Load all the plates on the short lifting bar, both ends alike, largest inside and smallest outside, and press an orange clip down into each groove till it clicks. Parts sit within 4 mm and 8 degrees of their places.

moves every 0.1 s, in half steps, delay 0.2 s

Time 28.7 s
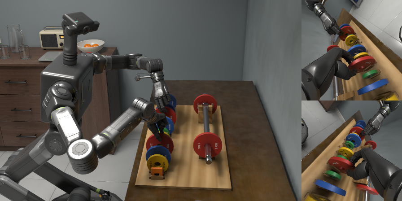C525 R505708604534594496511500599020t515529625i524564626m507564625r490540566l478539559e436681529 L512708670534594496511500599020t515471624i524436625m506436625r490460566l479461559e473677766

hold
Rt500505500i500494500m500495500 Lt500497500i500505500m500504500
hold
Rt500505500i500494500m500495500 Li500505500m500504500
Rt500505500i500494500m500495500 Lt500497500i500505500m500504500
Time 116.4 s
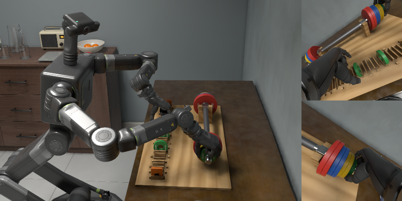C525 R553713573502599514599500488038t516511625i516584626m506545563r490543556l478541551e454675540 L509712642498599486401500511056t515501625i515405625m506457574r490459566l479461560e494665730

hold
hold
hold
L498498503
L500498504
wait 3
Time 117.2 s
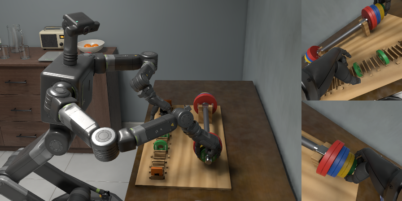C525 R553713573502599514599500488038t516511625i516584626m506545563r490543556l478541551e454675540 L509712642498599486401500511056t515501625i515405625m506457574r490459566l479461560e494665731

L499518502
L498538503
L496548502
L499548502e496524502
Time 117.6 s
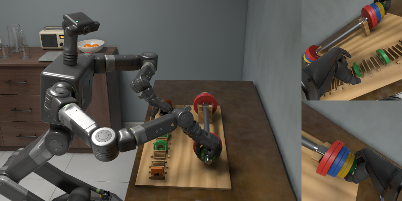C525 R553713573502599514599500488038t516511625i516584626m506545563r490543556l478541551e454675540 L509717642498599486401500511056t515501625i515405625m506457574r490459566l479461560e494668731

L499538502e497516501
L498524503
L496510502
L499502502
